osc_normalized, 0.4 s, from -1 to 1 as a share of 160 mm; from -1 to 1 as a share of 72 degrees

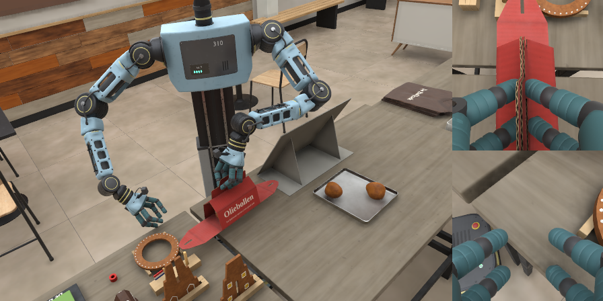R 361 -279 28, 18 69 -70, 97 -26 -1, 33, tips 18 -24 131, 19 25 131, -19 24 131, -19 -24 131. L 425 -20 185, 29 -41 -86, -84 -54 -3, 0, tips 19 4 128, 19 -11 128, -19 -9 128, -19 7 128. Base. Camera 1357 -56 939, -83 5 -55, 13 99 -10

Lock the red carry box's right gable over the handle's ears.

[0.000, 0.000, 0.000, 0.000, 0.000, 0.000, 0.43, 0.000, 0.000, 0.000, 0.000, 0.000, 0.000, 0.000, 0.000, 0.000, 0.000, 0.000, 0.000, 0.002, -0.040, -0.004, 0.002, 0.003, -0.233, 1.00, 0.000, 0.000, 0.000, 0.000, 0.000, 0.000, 0.000, 0.000, 0.000, 0.000, 0.000, 0.000, 0.000, 0.000, 0.000]
